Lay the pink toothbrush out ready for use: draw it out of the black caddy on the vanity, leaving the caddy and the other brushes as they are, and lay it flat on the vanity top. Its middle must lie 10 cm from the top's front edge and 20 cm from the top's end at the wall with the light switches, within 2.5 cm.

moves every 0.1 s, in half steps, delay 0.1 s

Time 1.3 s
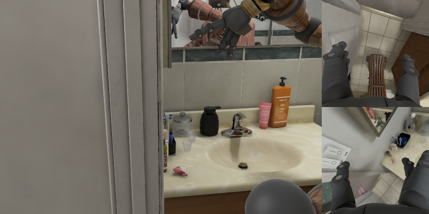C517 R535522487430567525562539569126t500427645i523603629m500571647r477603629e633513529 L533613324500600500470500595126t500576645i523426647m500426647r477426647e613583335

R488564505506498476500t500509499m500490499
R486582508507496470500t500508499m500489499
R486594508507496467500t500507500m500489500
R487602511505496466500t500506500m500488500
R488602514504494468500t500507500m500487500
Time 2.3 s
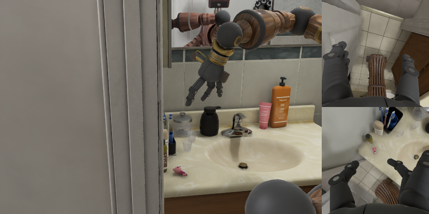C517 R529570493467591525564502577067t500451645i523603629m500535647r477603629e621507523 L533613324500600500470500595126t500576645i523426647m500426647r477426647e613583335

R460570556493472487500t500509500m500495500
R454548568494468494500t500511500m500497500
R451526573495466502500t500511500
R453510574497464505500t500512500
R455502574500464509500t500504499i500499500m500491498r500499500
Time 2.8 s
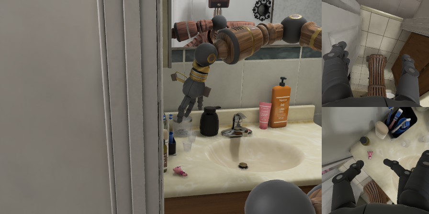C517 R518587509471595512541501591045t500464645i523603629m500527647r477603629e616513523 L533613324500600500470500595126t500576645i523426647m500426647r477426647e613583335

R461498572500466512500t500513496i500497503m500477492r500497503
R466496570502466513500t500505499i500500499m500495499r500500499
R469496570504466514500t500502500m500508502
R474498568506468515500i500502498m500514504r500502498
R480496557507472513500t500498501
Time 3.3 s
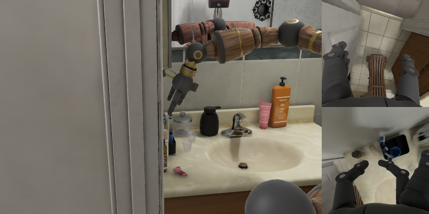C517 R507587528460592501509503600025t500474644i523601630m500517644r477601630e615516523 L533613324500600500470500595126t500576645i523426647m500426647r477426647e613583335

R487496541506480510500i500501500r500501500
R492496523503488506500
R497500510
hold
hold
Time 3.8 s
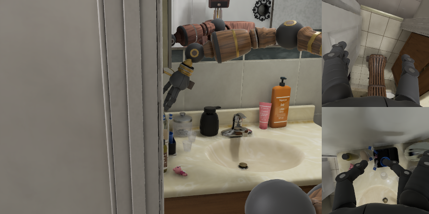C517 R504586538453588497493500600036t500472645i523603629m500526646r477603629e614517523 L533613324500600500470500595126t500576645i523426647m500426647r477426647e613583335

R499500497
R497508494502500501500
R494520490503500499500
R490536490503500499500
R487544495
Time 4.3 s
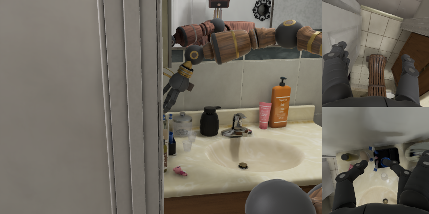C517 R503588537453588498493499600036t500472645i523603629m500526646r477603629e612517522 L533613324500600500470500595126t500576645i523426647m500426647r477426647e613583335

R488536505502500501500
R493524517
R497518521
R499518522
R499522515
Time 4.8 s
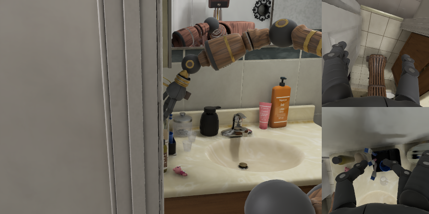C517 R501597539453588499493498600036t500472645i523603629m500526646r477603629e606516518 L533613324500600500470500595126t500576645i523426647m500426647r477426647e613583335

R500526504
R500526500
R502522501
R502512501
hold
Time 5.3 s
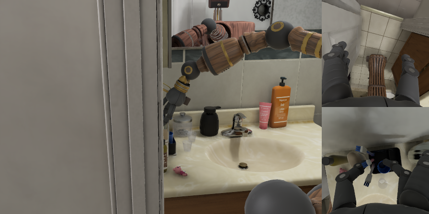C517 R501604541453588499493498600036t500472645i523603629m500526646r477603629e602517516 L533613324500600500470500595126t500576645i523426647m500426647r477426647e613583335

hold
hold
hold
R499500497t500504500m500496500
R497500496
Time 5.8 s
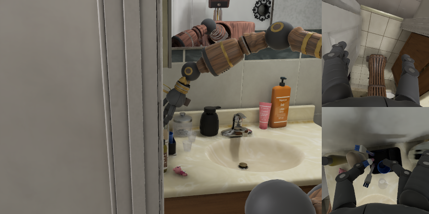C517 R501604541453588499493498600036t500472645i523603629m500526646r477603629e602518516 L533613324500600500470500595126t500576645i523426647m500426647r477426647e613583335

R497500496t500505500m500496500
R497498496t500504500m500496500
R498498495t500504500m500496500
R498500495t500504500m500496500
R498500495t500504500m500496500
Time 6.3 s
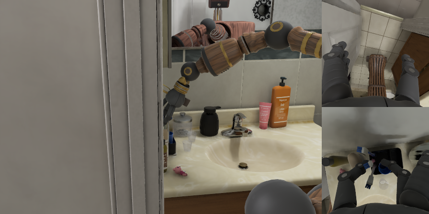C517 R500604540453588499493498600025t500478645i523603629m500520646r477603629e601517515 L533613324500600500470500595126t500576645i523426647m500426647r477426647e613583335

Rt500504500m500496500
R500500496t500504500m500496500
Rt500504500m500496500
R502500496t500504500m500496500
R502498496t500504500m500496500
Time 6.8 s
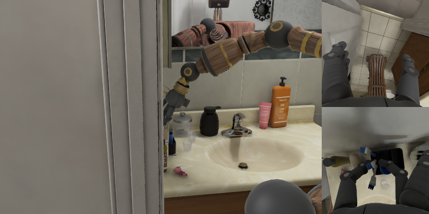C517 R500604538453588499493498600014t500483645i523603629m500515646r477603629e601517515 L533613324500600500470500595126t500576645i523426647m500426647r477426647e613583335

Rt500504500m500496500
Rt500504500m500496500
R500490500t500504500m500495500
R500476500t500503499m500495498
R501462498t500508496i500497503m500486493r500497503
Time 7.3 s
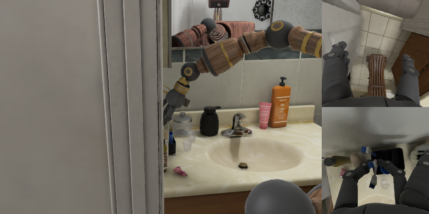C517 R500603538453588499493498600006t500487645i523603629m500511647r477603629e602517516 L533613324500600500470500595126t500576645i523426647m500426647r477426647e613583335

R503450499t500514493i500494505m500478488r500494505
R502444501t500514493i500492506m500478488r500492506
R500446500t500515493i500494505m500478488r500494505
R500458500i500494505r500494505
R500470500i500493505m500478489r500493505
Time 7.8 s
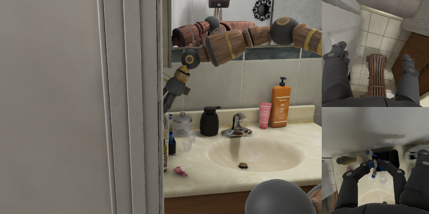C517 R500590538453588499493498600003t500489644i523595635m500509646r477595635e607514518 L533613324500600500470500595126t500576645i523426647m500426647r477426647e613583335

Ri500494504r500494504
R500496500
Ri500496502r500496502
Ri500495503r500495503
R501498498500502500500
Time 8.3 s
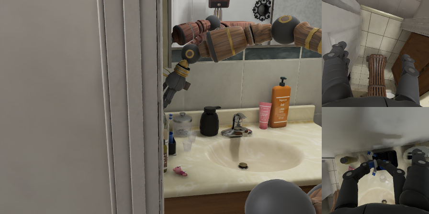C517 R500587538453588499493498600003t500489644i523587641m500509646r477587641e608513518 L533613324500600500470500595126t500576645i523426647m500426647r477426647e613583335

R504498497501512503500i500495502r500495502
R506496494504524505500
R511496488506532506500
R514496483507534504500i500496502r500496502
R519498483506536501500
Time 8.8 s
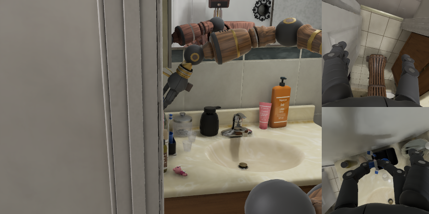C517 R502586536451587511512495599003t500489644i523581643m500509646r477581643e613515522 L533613324500600500470500595126t500576645i523426647m500426647r477426647e613583335

R523498483505538498500
R526500482503538495500
R528502481499538493500
R530504482499538493500
R531508481497536494500
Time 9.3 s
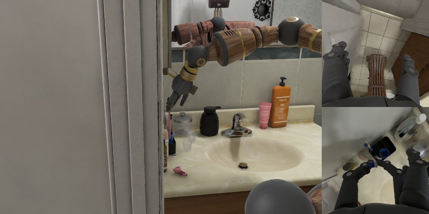C517 R509586532461588529545491589003t500489644i523578645m500509646r477578645e614515523 L533613324500600500470500595126t500576645i523426647m500426647r477426647e613583335

R533512482497536496500
R534518484498538499500
R532522483500538504500
R533526482505536507500
R534534480508532511500
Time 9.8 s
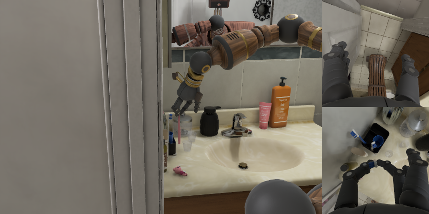C517 R518591527473588540573492568003t500489644i523578645m500509646r477578645e613512521 L533613324500600500470500595126t500576645i523426647m500426647r477426647e613583335

R535540478512530516500
R536544476517528519500
R535548474519524519500
R537550466522518521500
R539548458523514520500
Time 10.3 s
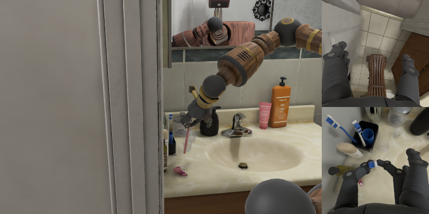C517 R527602521472576559589497546003t500489644i523578645m500509646r477578645e611515521 L533613324500600500470500595126t500576645i523426647m500426647r477426647e613583335

R535540448519508515500
R528530445516502509500
R525526445503500499500
R524526447491500491500
R521532452485502485500
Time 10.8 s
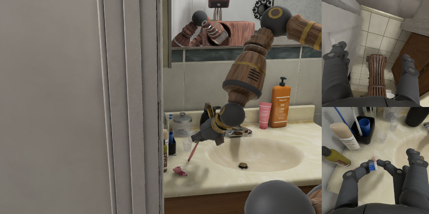C517 R536612507469566569591498542003t500489644i523578645m500509646r477578645e593505503 L533613323500600500470500595126t500576645i523426647m500426647r477426647e613583335

R520538456483502481500
R518544459483502481500
R515548465482502483500
R512554470482502483500
R511554476483502481500
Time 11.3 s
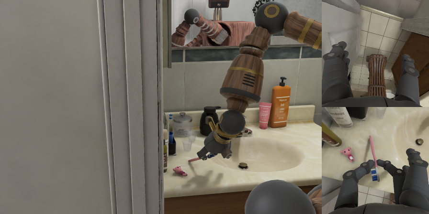C517 R541624496482579559590490542003t500489644i523578645m500509646r477578645e584503490 L533613324500600500470500595126t500576645i523426647m500426647r477426647e613583335

R506548485485502485500
R503540490490502490500
R503530495494500494500
R502520496
R501510498
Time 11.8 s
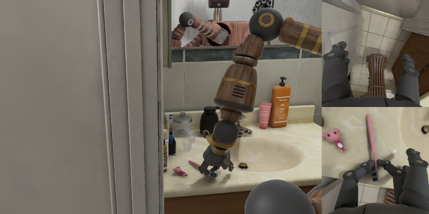C517 R542635493491585551590485542003t500489644i523578645m500509646r477578645e578507482 L533613324500600500470500595126t500576645i523426647m500426647r477426647e613583335

hold
hold
hold
Rt500507497m500488495
Rt500501500m500499500
Rt500498500m500501500
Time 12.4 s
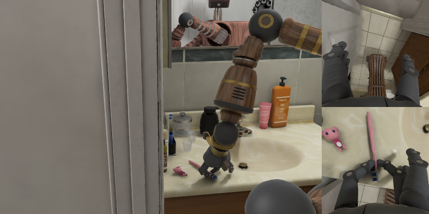C517 R542636492490585551590485542003t500489644i523578645m500510646r477578645e577508482 L533613324500600500470500595126t500576645i523426647m500426647r477426647e613583335

Rt500497500m500502500
Rt500496500m500503499
Rt500491500i500507496m500508499r500507496
Rt500489500i500514492m500511500r500514492
Rt500489500i500517490r500517490
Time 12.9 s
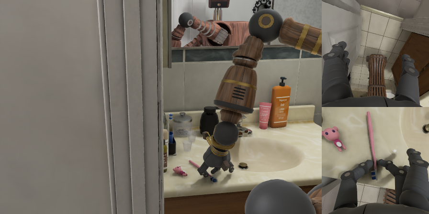C517 R542636492490586551590485542015t500483644i523581644m500516646r477581644e577508482 L533613324500600500470500595126t500576645i523426647m500426647r477426647e613583335

Rt500490501i500513491r500513491
Rt500492501i500511492r500511492
R500496500t500493501i500509493r500509493
R501484498t500494501i500506496r500506496
R502466496501498503500t500499501i500503497r500503497
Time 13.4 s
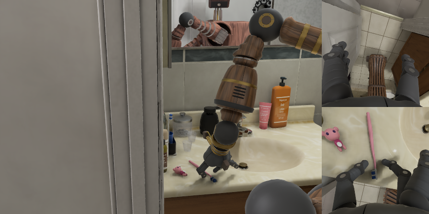C517 R543635492490586551590485542033t500473645i523600631m500523647r477600631e578508482 L533613324500600500470500595126t500576645i523426647m500426647r477426647e613583335

R504444493501494507500t500503500i500501499r500501499
R508432490501490510500
R508430490502488513500t500503500
R506442494502490513500
R505458496501492510500
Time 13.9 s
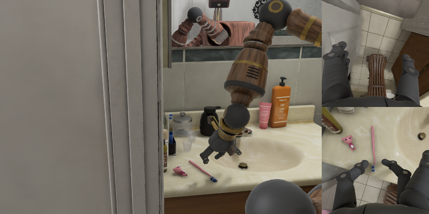C517 R544619490479584550587492549031t500474645i523602629m500523647r477602629e588500494 L533613324500600500470500595126t500576645i523426647m500426647r477426647e613583335

R502476496
hold
hold
R500500500
hold
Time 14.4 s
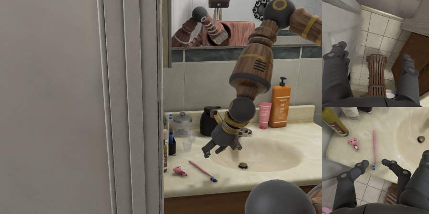C517 R544615489475583550586495551030t500475645i523602629m500523647r477602629e594499500 L533613324500600500470500595126t500576645i523426647m500426647r477426647e613583335

hold
hold
hold
hold
hold
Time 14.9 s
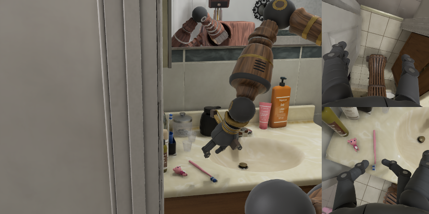C517 R544615490475583550586495551030t500475645i523602629m500523647r477602629e594499500 L533613324500600500470500595126t500576645i523426647m500426647r477426647e613583335

hold
hold
hold
hold
hold
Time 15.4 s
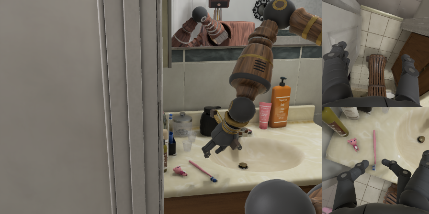C517 R544615490475583550586495551030t500475645i523602629m500523647r477602629e594499500 L533613324500600500470500595126t500576645i523426647m500426647r477426647e613583335

done
